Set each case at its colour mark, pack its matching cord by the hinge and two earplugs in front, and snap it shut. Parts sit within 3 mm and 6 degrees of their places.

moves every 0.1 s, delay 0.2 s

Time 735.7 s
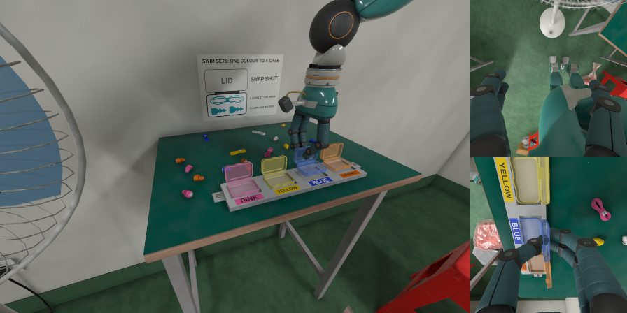C531 R540551338500600500465501594000t500492645i512506646m488506647e598447322 L443484225500600500571500571126t500575645i512426647m488426647e411412158 E455531

R500502500
hold
hold
Rt500506498i500496499m500495498
R500501500t500502499i500498499m500498499
Rt500499500i500501500m500501500
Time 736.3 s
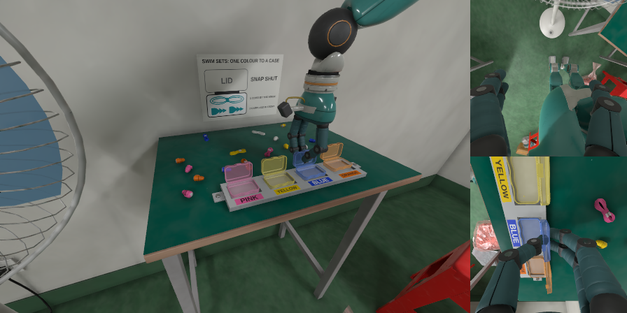C531 R540552338500600500465501594000t500492645i512506646m488506647e597448323 L443484225500600500571500571126t500575645i512426647m488426647e411412158 E455531

Rt500498500i500502500m500502500
Rt500497500i500503500m500503500
Rt500496500i500504500m500504500
Rt500489500i500511500m500513500
Rt500491500
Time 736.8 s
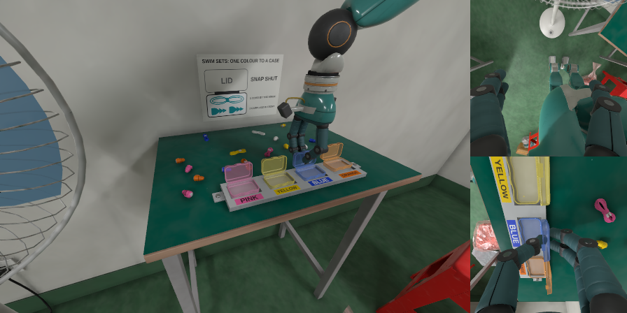C531 R540553338500600500465500594002t500489645i512509646m488508647e596448323 L443484225500600500571500571126t500575645i512426647m488426647e411412158 E455531

Ri500508500
hold
hold
hold
hold
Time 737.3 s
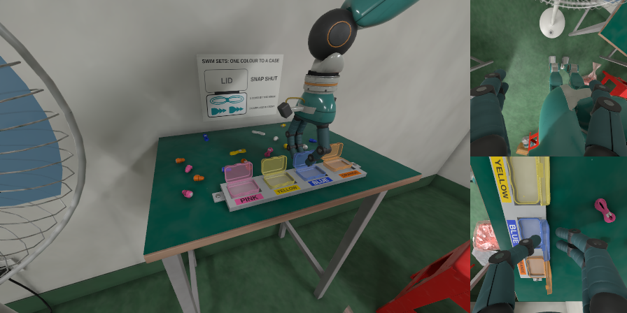C531 R540553338500600500465501594024t500479645i512520646m488520647e596448323 L443484225500600500571500571126t500575645i512426647m488426647e411412158 E455531

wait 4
R500496500
R500492500
R500488500
R500485500
R500478500
R502472501
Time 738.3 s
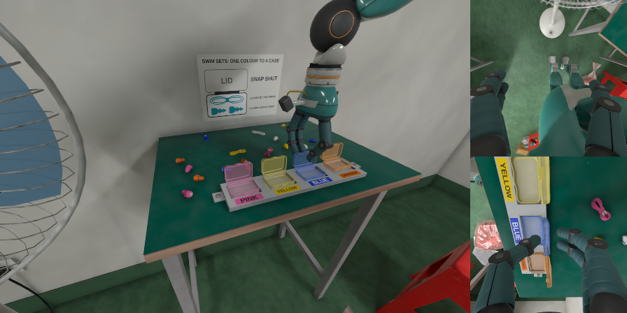C531 R540549338500600500465500594025t500479645i512520646m488521647e598447322 L443484225500600500571500571126t500575645i512426647m488426647e411412158 E455531

R514469507500501500500
R529472513500502500500
R541486517500503500500
R543501518500503500500
R531514513
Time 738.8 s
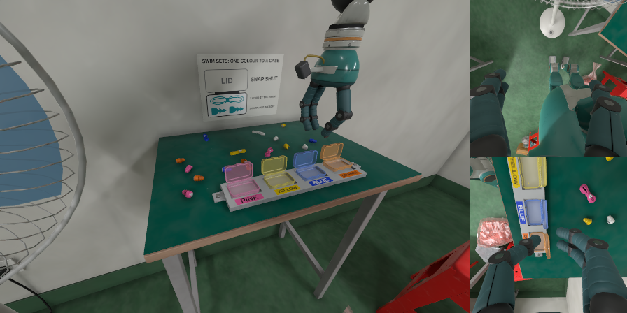C531 R548535341499600500467500594025t500479645i512520646m488521647e608446313 L443484225500600500571500571126t500575645i512426647m488426647e411412158 E455531

R515520506
R505515502
hold
hold
hold
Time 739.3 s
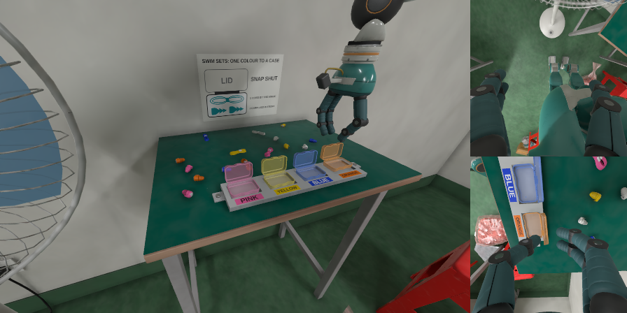C531 R560541346499600500469500595025t500479645i512520646m488521647e613446308 L443484225500600500571500571126t500575645i512426647m488426647e411412158 E455531

R498502498500500499500
R496505496501499499500
R497509496
R499512498
R501515500
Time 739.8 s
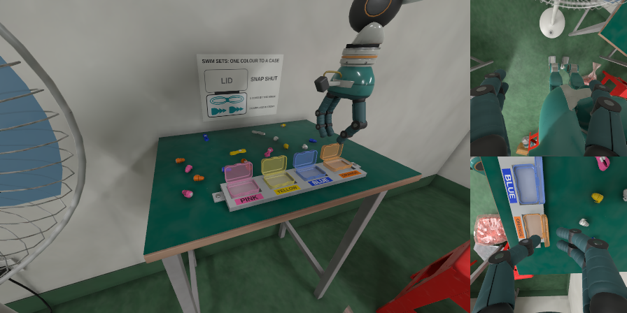C531 R559542345500600500468500595025t500479645i512520646m488521647e612446309 L443484225500600500571500571126t500575645i512426647m488426647e411412158 E455531

R501517500
R500515500
R500510500
R500505500
hold
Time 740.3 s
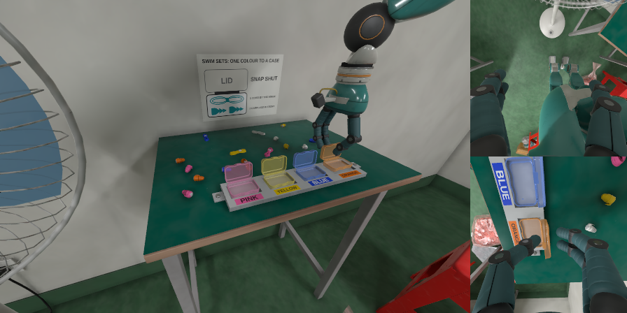C531 R559550345500600500468500595025t500479645i512520646m488521647e609447312 L443484225500600500571500571126t500575645i512426647m488426647e411412158 E455531

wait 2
Rt500505500i500495500m500495500
hold
Rt500505500i500495500m500495500
Rt500505500i500495500m500495500
Rt500505500i500495500m500495500
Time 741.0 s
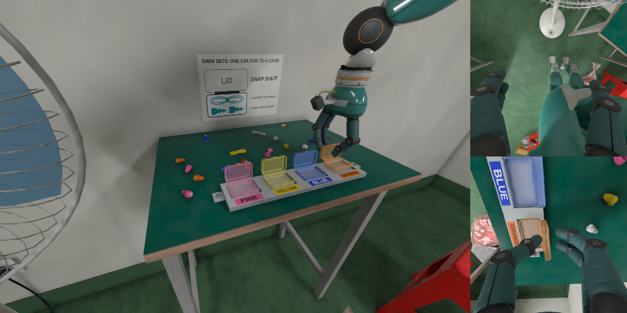C531 R559551345500600501468500595018t500482645i512517647m488518647e608447313 L443484225500600500571500571126t500575645i512426647m488426647e411412158 E455531

Rt500505500i500495500m500495500
Rt500505500i500495500m500494500
Rt500505500i500495500m500494500
Rt500505500i500495500m500494500
Rt500501500i500499500m500499500
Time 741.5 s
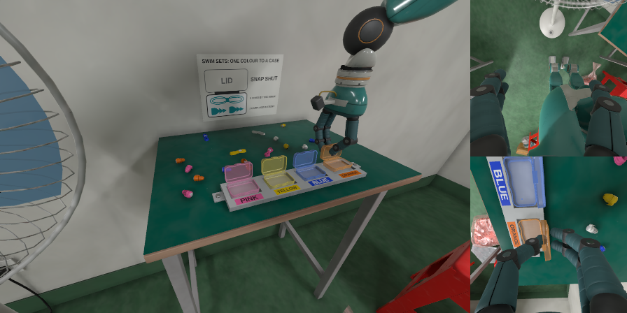C531 R559551345500600501468500595004t500489645i512510647m488511647e608447313 L443484225500600500571500571126t500575645i512426647m488426647e411412158 E455531

Rt500503498i500497498m500497498
Rt500506496i500495497m500495497
Rt500508496i500494497m500494497
Ri500495498
hold
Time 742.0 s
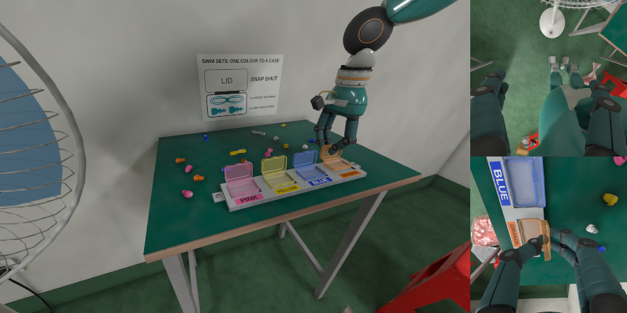C531 R559551345500600501468500595000t500492645i512507646m488507647e608447313 L443484225500600500571500571126t500575645i512426647m488426647e411412158 E455531

hold
R500499499m500494498
R501498499
R502499499
R502500499499501500500
R501502499
R500503500
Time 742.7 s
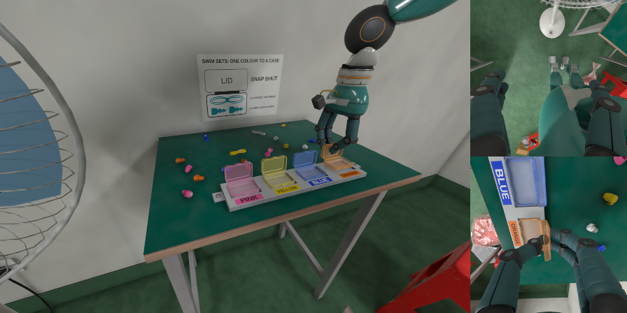C531 R559551344500600501468499595000t500492645i512507646m488507647e609447312 L443484225500600500571500571126t500575645i512426647m488426647e411412158 E455531

R500504500
hold
R501501500
hold
hold
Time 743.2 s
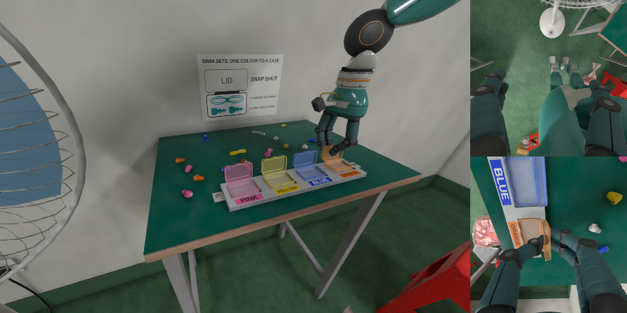C531 R559552344500600500469500595000t500492645i512507646m488507647e608447313 L443484225500600500571500571126t500575645i512426647m488426647e411412158 E455531

hold
hold
R499500500501500500500
R499499500502500500500
R500499500503500501500
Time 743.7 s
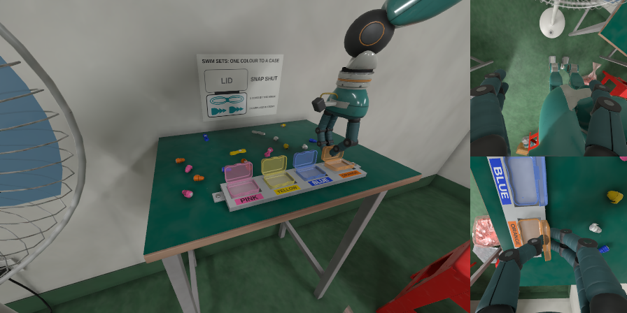C531 R560552344501600500469500595000t500492645i512507646m488507647e608447313 L443484225500600500571500571126t500575645i512426647m488426647e411412158 E455531

R501499499504500502500
R501500498505500502500
R500500499505500502500
hold
hold
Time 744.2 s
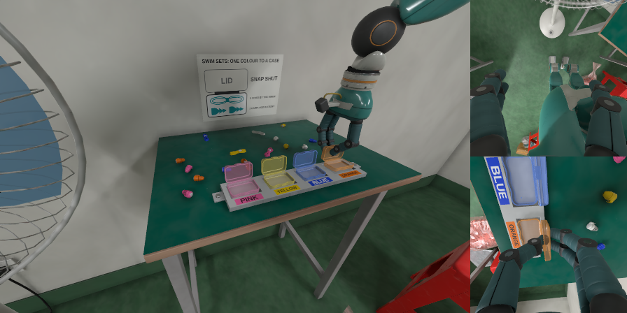C531 R560552344498600507469493595000t500492645i512507646m488507647e610447311 L443484225500600500571500571126t500575645i512426647m488426647e411412158 E455531

R500500500
Rt500505498i500496499m500495498
Rt500502499i500499499m500498499
Rt500499500i500501500m500501500
Rt500498500i500502500m500502500
Rt500497500i500503500m500503500
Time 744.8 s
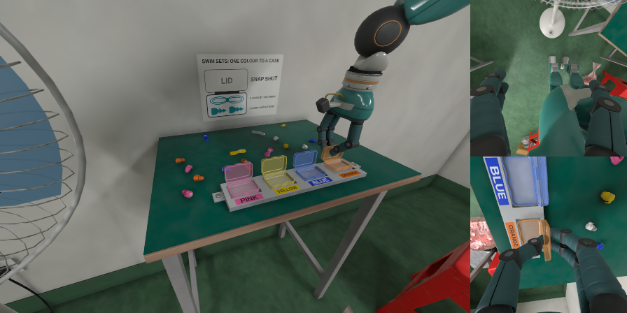C531 R560552344498600508469491595000t500492645i512507646m488507647e611446310 L443484225500600500571500571126t500575645i512426647m488426647e411412158 E455531

Rt500496500i500504500m500504500
Rt500488500i500512500m500513500
Rt500480500i500519500m500520500
Rt500475500i500525500m500525499
hold
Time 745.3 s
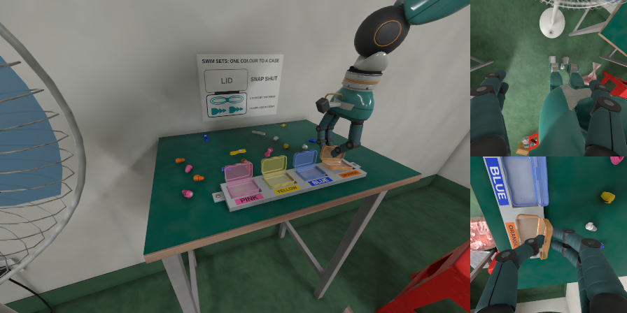C531 R560552344497600508469491595007t500488645i512511646m488511647e611446310 L443484225500600500571500571126t500575645i512426647m488426647e411412158 E455531

Rt500490500m500511500
hold
hold
hold
hold
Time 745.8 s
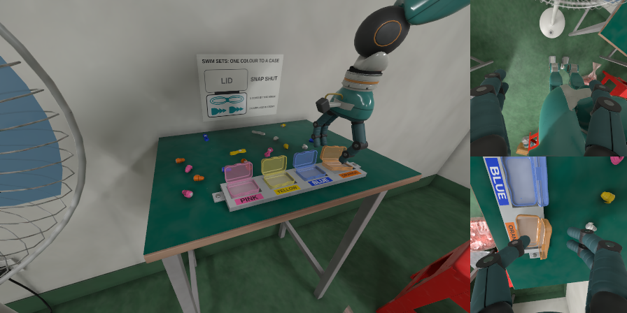C531 R560552344497600508469491595060t500461645i512538646m488538647e611446310 L443484225500600500571500571126t500575645i512426647m488426647e411412158 E455531

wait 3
R500499500
R500496500
R500492500
R500487499
R499483500500498500500e509502490
R494479503500488500500
R488478505499476500500
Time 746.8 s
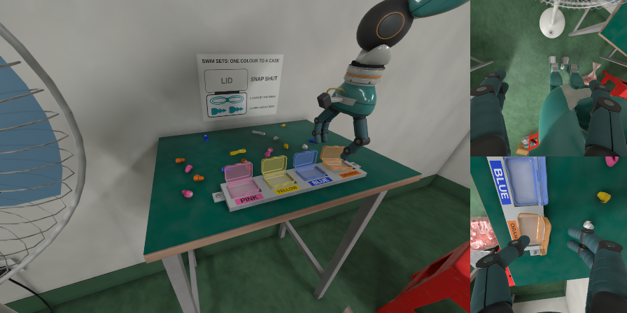C531 R560548344497600508469491595060t500461645i512538646m488538647e613446308 L443484225500600500571500571126t500575645i512426647m488426647e411412158 E455531

R483483508498464500500
R479490510497456500500
R477495510497452500500
R476498510497451500500
R477500510497451499500
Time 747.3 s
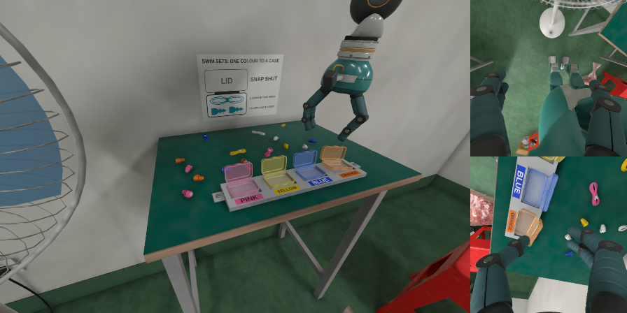C531 R553539347494600504427493568060t500461645i512538646m488538647e612446309 L443484225500600500571500571126t500575645i512426647m488426647e411412158 E455531

R477502510498452499500
R476504509498452499500
R476505509498451498500e470500521
R477507509499451498500e466500521
R476508510499452498500e467500518
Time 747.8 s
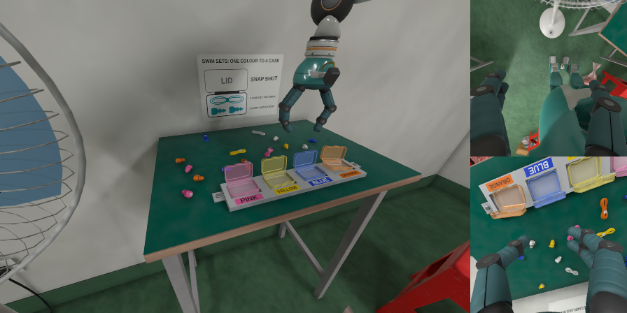C531 R540539352496600494401495486060t500461645i512538646m488538647e599447321 L443484225500600500571500571126t500575645i512426647m488426647e411412158 E455531

R477512509499452498500
R477515508499453498500
R482519507500462499500
R487520505500472499500
R494513502500485499500
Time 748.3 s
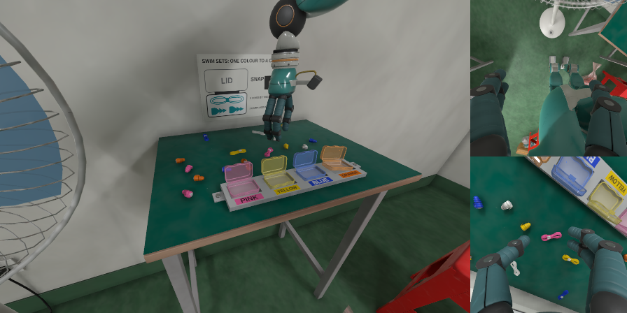C531 R528544356506600493449497414060t500461645i512538646m488538647e581448331 L443484225500600500571500571126t500575645i512426647m488426647e411412158 E455531

R497505501501495500500
hold
hold
R501493499500502500500t500504500i500496500m500496500
R503486499500505500500t500512500i500488500m500488500
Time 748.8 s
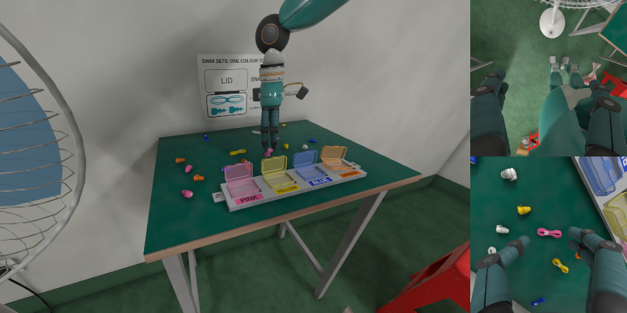C531 R524550358508600496473498404060t500461645i512538646m488538647e575451334 L443484225500600500571500571126t500575645i512426647m488426647e411412158 E455531

R507483498500516501500t500512500m500488500
R513485496501528501500t500501500i500499500m500499500e516490492
R518487494501538501500t500508498i500494499m500493498
R520488493501544501500t500504500i500497500m500496500
R521490492502546501500i500496500m500495500
